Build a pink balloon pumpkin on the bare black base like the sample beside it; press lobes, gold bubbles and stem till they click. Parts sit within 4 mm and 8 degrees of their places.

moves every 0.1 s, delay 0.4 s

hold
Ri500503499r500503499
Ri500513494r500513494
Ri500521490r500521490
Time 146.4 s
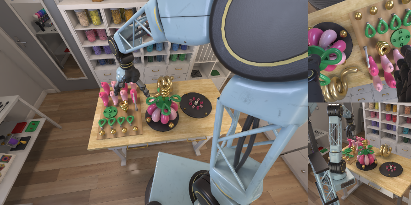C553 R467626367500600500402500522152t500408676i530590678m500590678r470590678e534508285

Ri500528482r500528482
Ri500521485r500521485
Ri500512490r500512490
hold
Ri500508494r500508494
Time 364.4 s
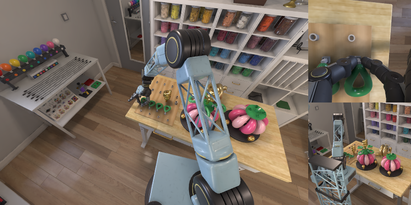C553 R473697400478595478409488541004t500484676i530605672m500511678r470606670e527549344

R547456495t500506498m500490496r500497501
R551458495t500508497i500504497m500488495r500497501
R555461496t500509496m500487494r500497501
R558464496499500499500t500510496i500504497m500485493
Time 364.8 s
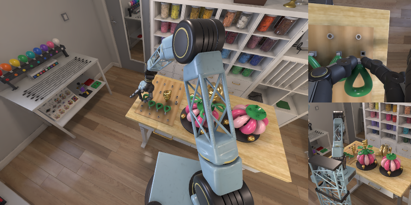C553 R480685400478595478409488541004t500484676i530605672m500511678r470599674e532542339

R559466496t500511495m500483492
R560469495500500499500t500510496
R561471496
R563475495e519488481
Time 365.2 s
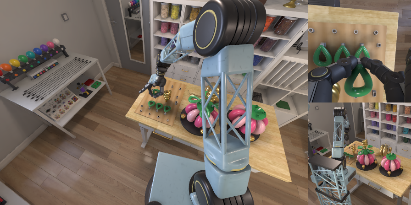C553 R502668398477595479409488541003t500485675i530603673m500511678r470595676e543529329

R564479495
R564482495500500499500
R565482495
R565482493
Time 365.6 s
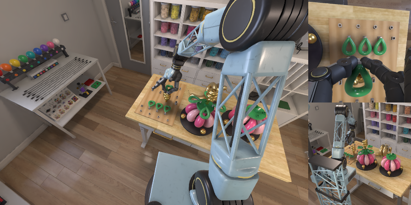C553 R527655396478595479409488541002t500485675i530602674m500511678r470595676e554521319

R564482493500500499500
R564483493
R565483493
R565485492501500500500
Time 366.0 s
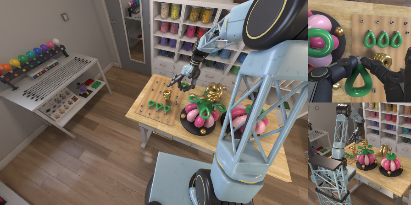C553 R554647394478596480409488541002t500485675i530602674m500511678r470595676e562517312

R565488490
R565493487e516501498
R565498486500500499500
R564501484
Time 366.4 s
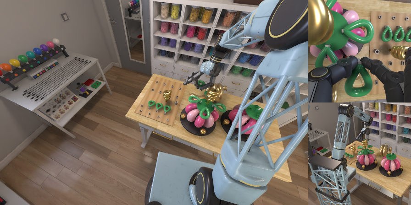C553 R580640391478596480409488541002t500485675i530602674m500511678r470595676e570516308

R564504481
R564506479
R563507480
R562508479
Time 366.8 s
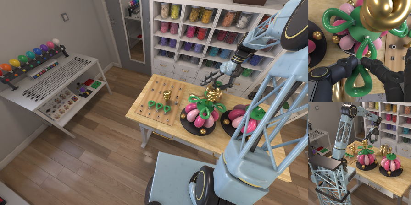C553 R611637385478596482409487540002t500485675i530602674m500511678r470595676e580516306

R563509478501500499500
R562510478t500509496i500506496m500486494r500499501
R560510479t500510496m500484493
R554511481e524514506
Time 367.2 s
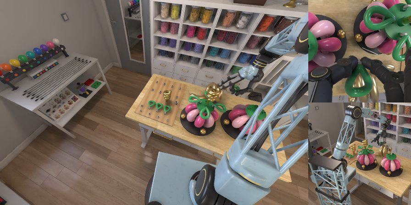C553 R634640378478596482409487540002t500485675i530602674m500511678r470595676e588519307

R545511484
R530510489t500509496m500486494
R518507493t500510496m500484493
R507504497t500509496m500486494
